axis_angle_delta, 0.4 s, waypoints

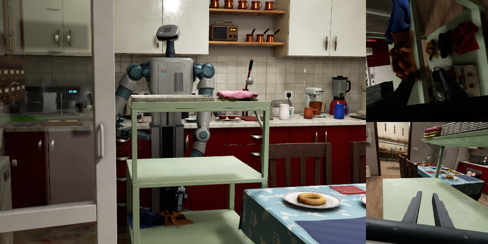R 533 -209 943, 49 85 -17, 87 -50 0, 28. L 443 -18 451, 81 -24 -54, -55 0 -83, 67. Base. Camera 2793 -467 1301, -97 20 -12, 20 98 1

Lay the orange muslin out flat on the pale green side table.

right position: 0.0 0.0 0.0
left position: -2.7 0.0 -0.2; rotation: -0.43 0.89 0.11 0.3; gripper: 6.6
base: 0.0 0.0 0.0
